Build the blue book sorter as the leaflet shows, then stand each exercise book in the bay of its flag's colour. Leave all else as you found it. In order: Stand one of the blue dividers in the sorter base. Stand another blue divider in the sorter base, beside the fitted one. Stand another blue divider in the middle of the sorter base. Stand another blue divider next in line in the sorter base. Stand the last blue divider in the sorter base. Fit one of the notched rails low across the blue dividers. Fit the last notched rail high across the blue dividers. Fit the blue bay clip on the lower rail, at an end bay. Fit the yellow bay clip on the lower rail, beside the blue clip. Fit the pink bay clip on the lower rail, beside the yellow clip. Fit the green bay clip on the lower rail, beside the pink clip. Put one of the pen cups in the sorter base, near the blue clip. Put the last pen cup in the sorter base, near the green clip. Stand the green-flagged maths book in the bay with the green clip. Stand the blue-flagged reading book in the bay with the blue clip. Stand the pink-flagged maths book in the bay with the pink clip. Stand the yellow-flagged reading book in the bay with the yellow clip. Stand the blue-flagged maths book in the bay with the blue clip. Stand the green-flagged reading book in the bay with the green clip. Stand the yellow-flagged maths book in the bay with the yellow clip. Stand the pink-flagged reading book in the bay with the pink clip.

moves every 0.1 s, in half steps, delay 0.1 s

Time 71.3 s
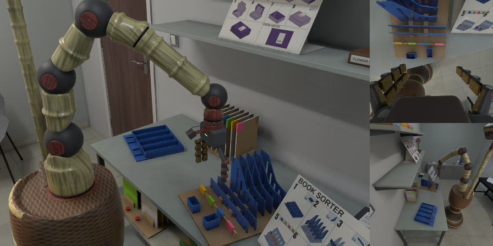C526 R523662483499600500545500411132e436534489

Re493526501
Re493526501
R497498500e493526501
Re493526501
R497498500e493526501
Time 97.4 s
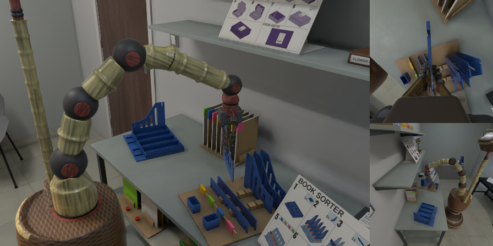C526 R542676553500600499600500505003e451566516

R433500584501522501500
R433498584501522501500
R433496584503522500500
R433498584503522500500
R434500582503524503500
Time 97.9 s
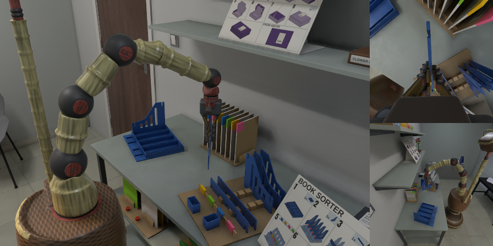C526 R526677574500600499599500486003e444564522

R435498583503524503500
R436498585503522500500
R433500584503522500500
R432502583501524501500
R435502583501524501500
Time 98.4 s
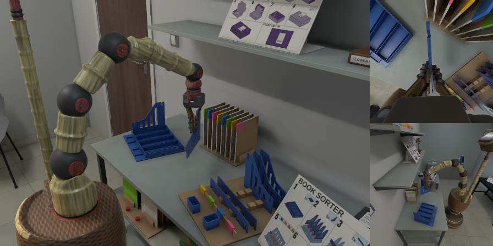C526 R508678597500600500594500465003e438565531

R435504583501524501500
R435506583503526500500
R434506582503526500500
R432506583501526501500
R432508583501526501500
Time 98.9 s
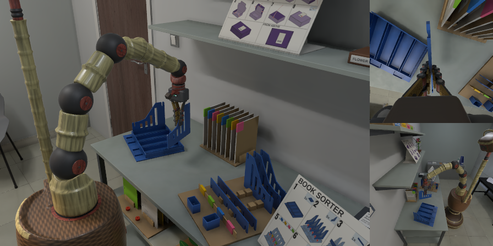C526 R490680620500600500583499444003e433568542

R433512582501526501500
R434512582503528500500
R434512582504528502500
R432512580504528502500
R434512579501528501500
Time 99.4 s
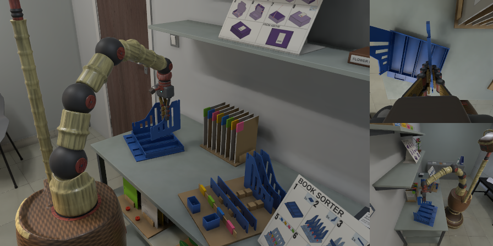C526 R472684643500600500566500425003e428574555

R434512579501526501500
R436514579503526500500
R441512572503524500500
R453514553501518501500
R471514534501512501500
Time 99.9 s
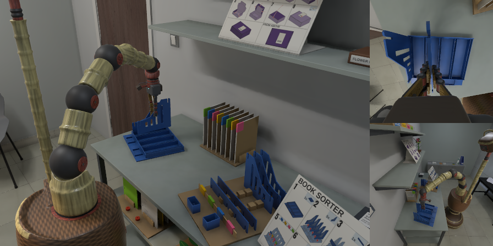C526 R455688665500600500545500411003e423584570

R488514514503506500500
R496510501
hold
R499496496500500500500
R500496497
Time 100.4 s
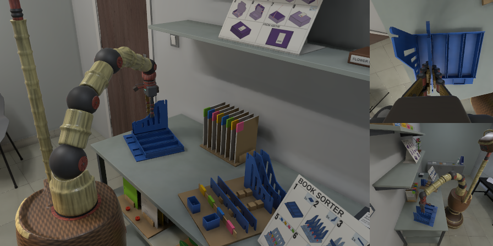C526 R451692670500600501540501408003e422588573

hold
hold
hold
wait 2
R499496496
R500496494
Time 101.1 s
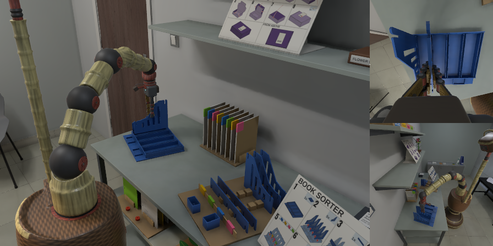C526 R451692670500600500540501408003e422588574

hold
hold
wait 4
R503502497500502500500
R509510498
R507514499
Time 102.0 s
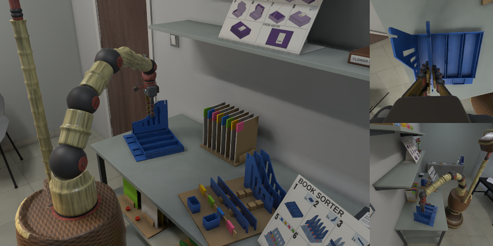C526 R452693670500600500540500408003e422588574

R501516499499500499500
R499520496
R497524497500500500500
R499526496
R499532496
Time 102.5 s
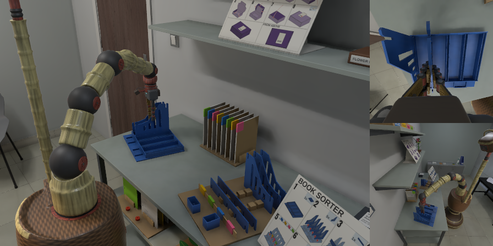C526 R453698670500600500539500408003e423591576

R499528496
hold
hold
R499508496
R499510496
R499516496
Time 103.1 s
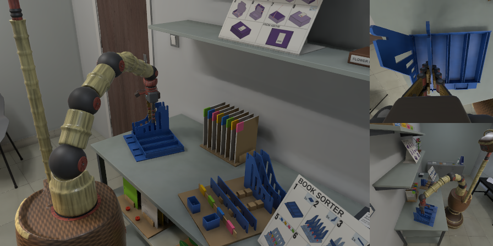C526 R453701670500600500539500408003e423593576

R499522496
R499520496
hold
hold
R499508496
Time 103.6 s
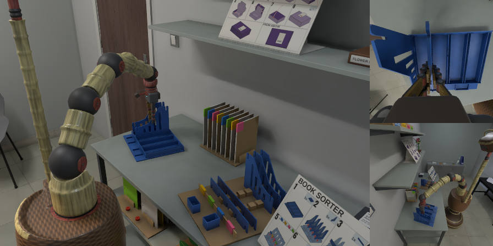C526 R453702670500600500539500408003e423593577

R497500494500500500510
R497498494500500500509
hold
hold
R499496496
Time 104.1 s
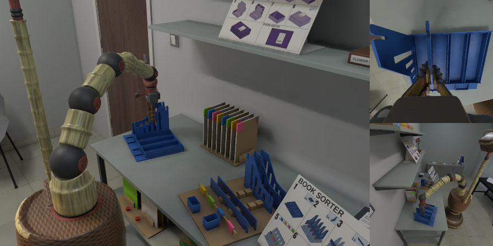C526 R452702670500600499539499408008e423593576

hold
hold
hold
hold
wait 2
R482482489
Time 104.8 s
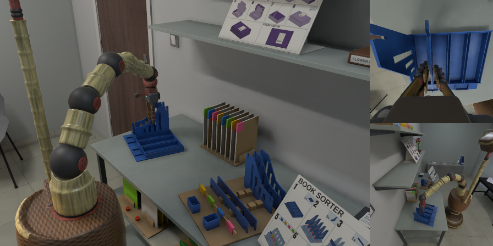C526 R452702670500600499539500408015e423592576

R463468480
R447448465500498500500
R450442451500496500500
R495450435500490500500
R544468423499482501500
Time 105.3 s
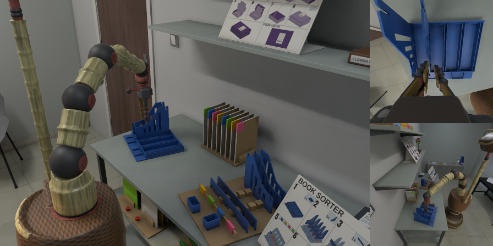C526 R444691660501600500543500410015e417580566

R575480419499480501500
R579480420500480500500
R575480422499480499500
R573478420499480499500
R575478422499478499500
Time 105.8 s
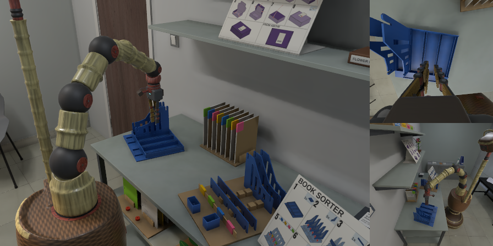C526 R462687641500600500557500418015e423572554

R576480420499478499500
R576482420497478500500
R576482420497478500500
R575482419499478499500
R575482419499478499500
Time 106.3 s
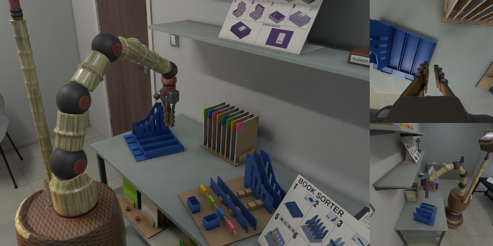C526 R482683620499600500573500432015e429567542

R573480420499476499500
R573482420499476499500
R573484420499476499500
R576484420499474499500
R575484419499474499500
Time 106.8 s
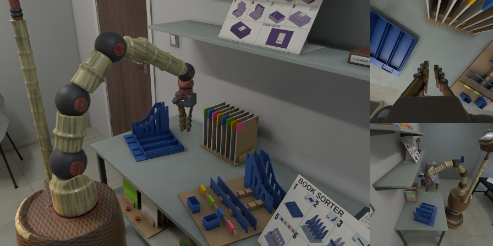C526 R502679599499600500586501450015e435564532

R575484419499474499500
R573484420500474497500
R573486420500474497500
R573486420499474499500
R576486420499474499500
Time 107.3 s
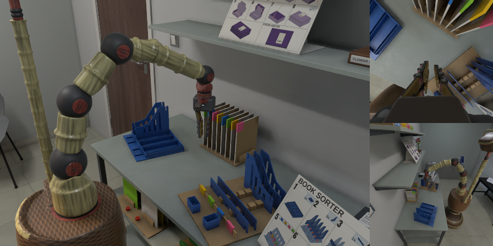C526 R525675576499600500597501475015e444564522

R576488420499472499500
R576492420497472497500
R575494422497472497500
R575494422499472499500
R578494422499472499500
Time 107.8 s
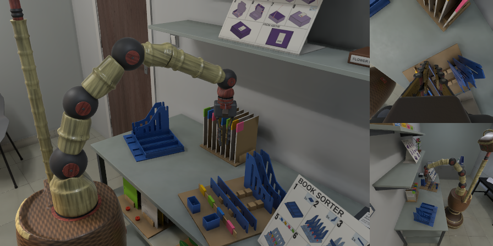C526 R543674558500600500600500498015e452567518

R578498422499470499500
R576500423500470497500
R576500423500470497500
R573500426499472499500
R567502431499474499500
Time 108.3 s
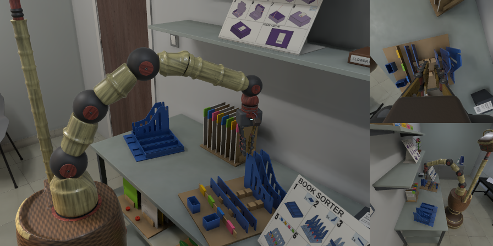C526 R565674537500600500597500525015e465574511

R552504447499480499500
R534506464499486499500
R515506484
R503506494500498497500
hold
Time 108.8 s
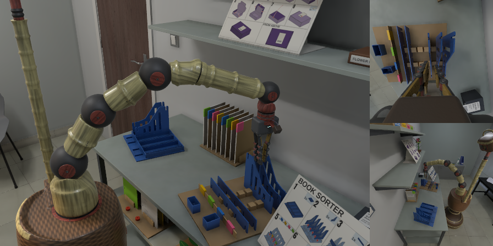C526 R576676527500600500592500538015e474581507

hold
R499496501
hold
hold
hold
hold
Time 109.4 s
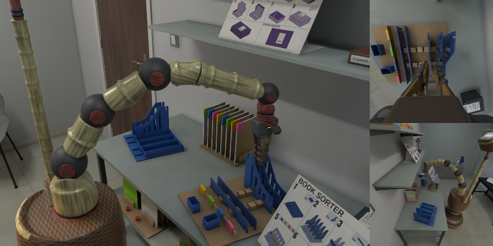C526 R575677527501600500592499538015e474581507

hold
R496496501
R496496504
hold
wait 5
R494516497
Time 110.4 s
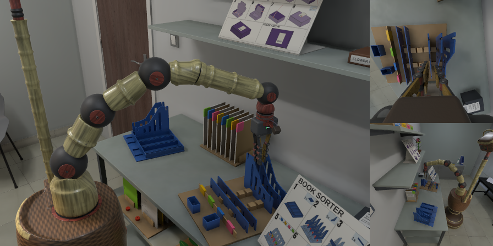C526 R575677527500600500592499538015e474581507

R493536495499498501500
R494556497
R497566500
R497570500
R497562500
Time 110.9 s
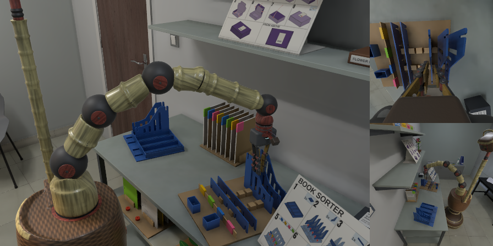C526 R575691527499600499592501539015e477584507

R496548498
R497532500500500500485
R499514501
hold
R497496500
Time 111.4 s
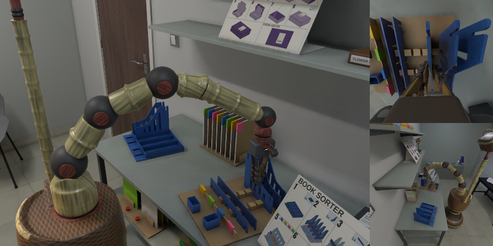C526 R575701527499600499592501539015e480589508

hold
hold
hold
hold
hold
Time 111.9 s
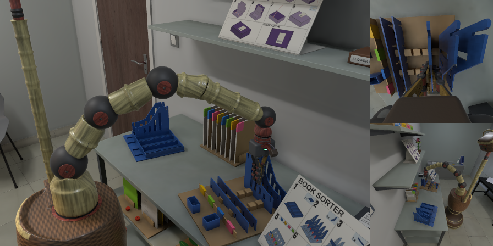C526 R575701527499600499592501539004e480589508

R497472500
R496444501
R494412503501502499500
R487400509500504500500
R467406529500510500500
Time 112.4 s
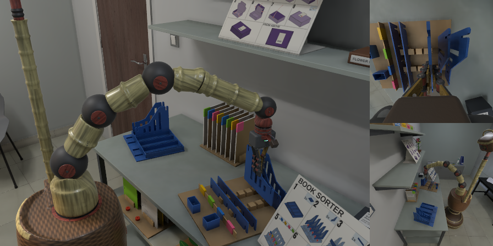C526 R574688527500600500592500538003e477584507

R448428553500518500500
R431462570500524500500
R422490578500528503500
R421510582500530503500
R424510582501532501500
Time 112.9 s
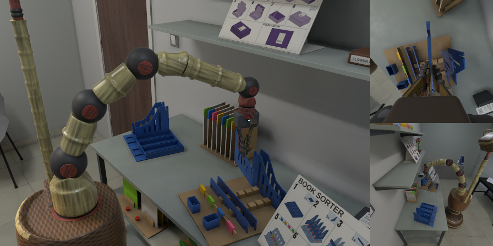C526 R558677543500600499598500519003e464573512

R422508581503532500500
R422506581503534500500
R424504582501534501500
R426504585501536501500
R426504585503536503500
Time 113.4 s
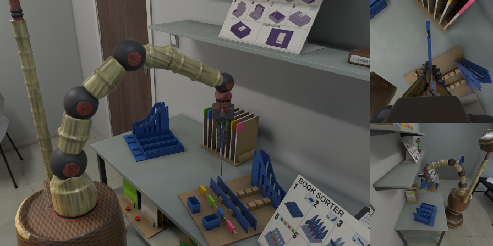C526 R538679566500600499599500488003e453568520

R425502584503536503500
R426502583501536501500
R426502583501536501500
R425504581501534501500
R425504581503532500500
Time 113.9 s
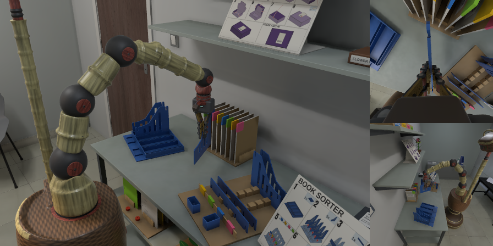C526 R516681591500600499588500453003e443567530

R425504581503530500500
R424504580501530501500
R424506580501528501500
R424508580503528503500
R422508581503526503500
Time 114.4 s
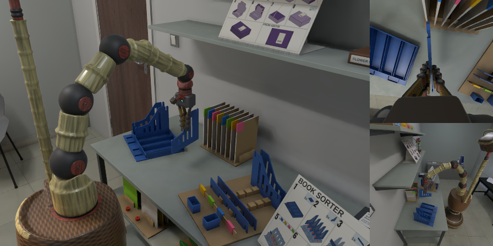C526 R496684614500600499572500431003e436568540

R422506581503524500500
R424506580503524500500
R422506578501524501500
R422506578501522501500
R422508578501522501500
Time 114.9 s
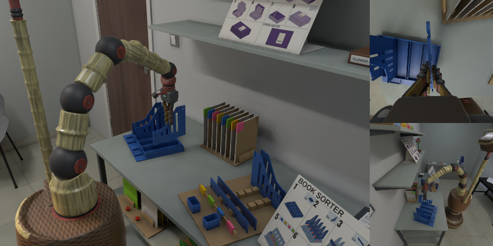C526 R475687636500600499555500417003e429573552

R425506578503522500500
R430506571503522500500
R445510552501516501500
R463514533501510501500
R482512516
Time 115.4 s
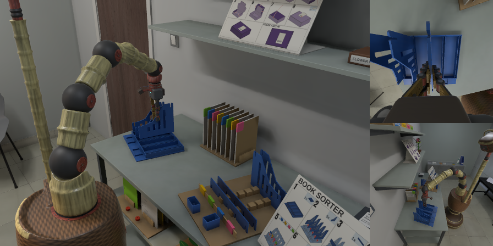C526 R460690652500600499541499409003e424578561

R494508503503502500500
R500502497
hold
hold
hold
hold
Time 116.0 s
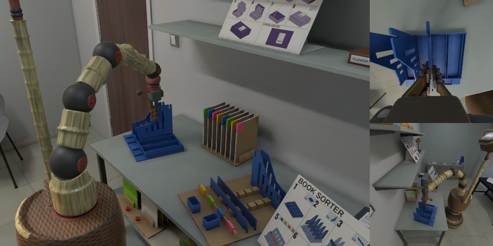C526 R458692654500600501540501408003e424579563

hold
R502496496
hold
hold
R499496496
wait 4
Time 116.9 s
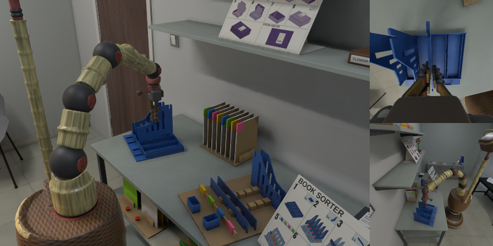C526 R459692654500600501540501408003e424579563

hold
R501502499499500501500
R503510500497502500500
R503516500
R501516499500500500500
R500518497
R499522496
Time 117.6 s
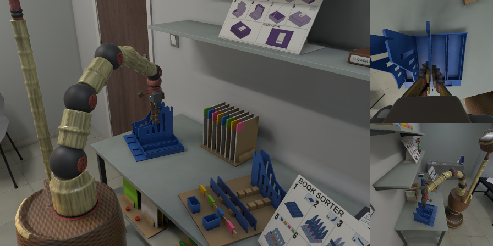C526 R459696654500600499539499408003e425582565

R497528497
R496538496
R499534496
R499534496
hold
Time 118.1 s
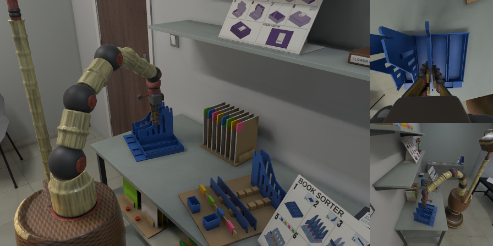C526 R459698654501600500539500408003e425583566

hold
R500538494
R499540493
R499542493
R499540493
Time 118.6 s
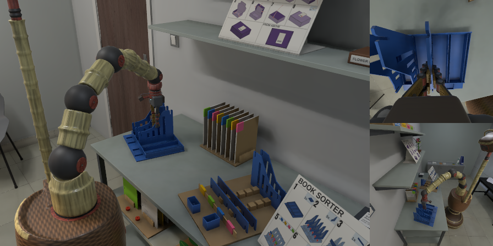C526 R459701655499600499539499408003e426585567

R499542493
hold
hold
R499520493
R499502493500500500510
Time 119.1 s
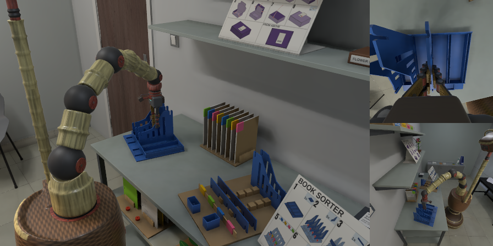C526 R459702654499600499539500408003e426586568

R499498493500500500509
hold
hold
hold
hold
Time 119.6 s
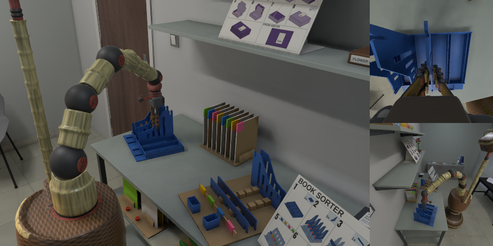C526 R459702654499600499539499408014e425584567

hold
hold
hold
R481482491
R463466480
R447448465
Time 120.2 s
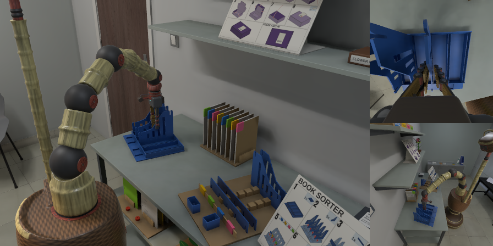C526 R458701653499600499539499408015e424583566

R450442451500496500500
R493450436500486500500
R542464424499480501500
R571474417499478501500
R575474419499476501500
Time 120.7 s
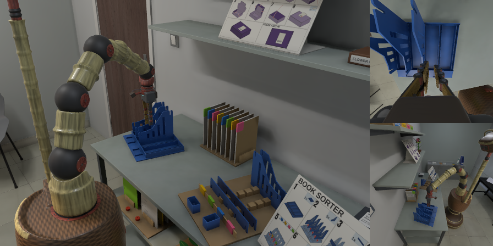C526 R454689640500600500547500412015e420571552

R572474419499476499500
R573474420499476499500
R575476422499476499500
R578478422499474499500
R579480423499474499500
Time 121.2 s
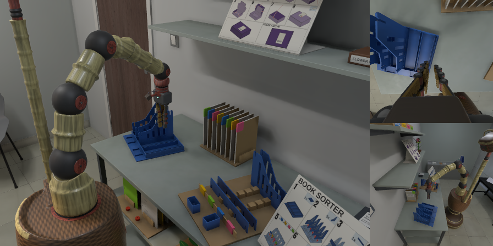C526 R474683619499600500565500424015e425564539

R579480423499476499500
R580480425499476499500
R583480428499476499500
R584482429497476497500
R584484429497474497500
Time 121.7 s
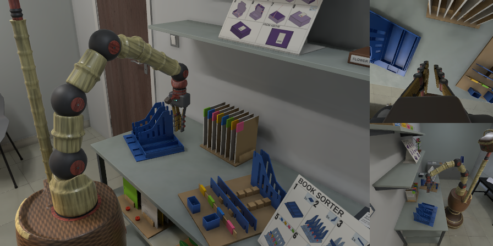C526 R498678597499600500582501443015e433562528

R583484431499474499500
R584482429499476499500
R586484431499476499500
R583486431499474499500
R583486431499474499500
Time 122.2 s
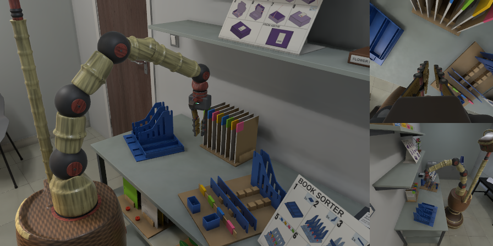C526 R518675581499600500593500462015e440563524

R586488431500474497500
R586490431500472497500
R584494429499472499500
R586494431499472499500
R584496432499470499500
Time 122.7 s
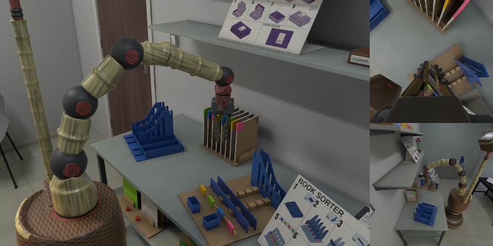C526 R541673563500600500599500487015e452567519

R584500432500468497500
R584502429500468497500
R586502431500470497500
R584502432499470499500
R581502435497470497500
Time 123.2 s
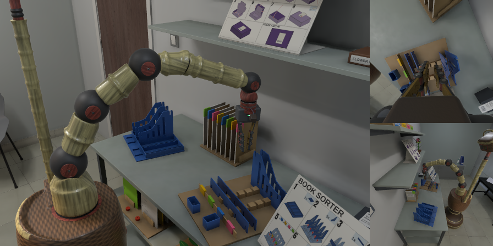C526 R565673545500600500599500515015e467576514

R574504439499472499500
R555506453500478497500
R537508469500484497500
R516506485
R504506496499498499500
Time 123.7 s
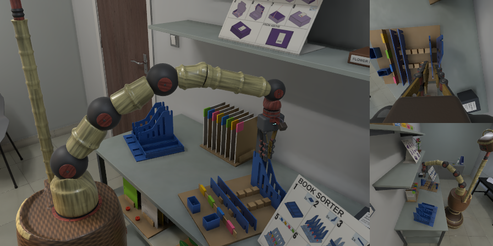C526 R583676530500600500592500538015e481588509

hold
R496500501
hold
hold
hold
